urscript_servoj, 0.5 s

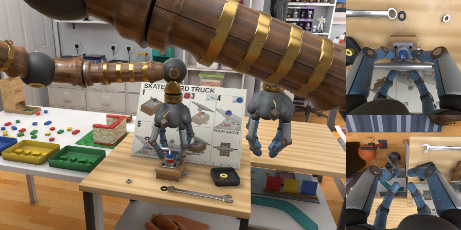R joints 84 69 -93 105 70 -92 -26, 567 -513 160, 0 0 -100, 68 73 0, 36, tips 0 -27 179, 28 0 179, 0 28 179, -28 0 178. L joints -8 60 -76 70 57 -93 30, 618 -210 80, 0 0 -100, -73 68 0, 64, tips 0 42 179, 42 -1 179, 0 -42 179, -42 0 179. Torso joints 405. Base. Camera -274 -456 543, 91 25 -34, 27 -96 2
servoj([1.4709, 1.2091, -1.6202, 1.8375, 1.2264, -1.6084, -0.4518]) # right
rq_move(208) # right
set_thumb([0.000, -0.027, 0.179]) # right
set_index([0.028, 0.000, 0.179]) # right
set_middle([0.000, 0.028, 0.179]) # right
set_ring([-0.028, 0.000, 0.178]) # right
servoj([-0.1345, 1.0459, -1.3261, 1.2208, 0.9875, -1.6208, 0.5280]) # left
rq_move(172) # left
set_thumb([0.000, 0.042, 0.179]) # left
set_index([0.042, -0.001, 0.179]) # left
set_middle([0.000, -0.042, 0.179]) # left
set_ring([-0.042, 0.000, 0.179]) # left
set_torso([0.405])
set_base([0.000, 0.000, 0.0000])

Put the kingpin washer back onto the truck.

servoj([1.4712, 1.2078, -1.6218, 1.8367, 1.2248, -1.6069, -0.4524]) # right
set_index([0.027, 0.000, 0.179]) # right
set_middle([0.000, 0.029, 0.179]) # right
set_ring([-0.028, 0.000, 0.179]) # right
servoj([-0.1245, 1.0761, -1.3155, 1.2703, 1.0142, -1.6678, 0.5557]) # left
set_torso([0.407])
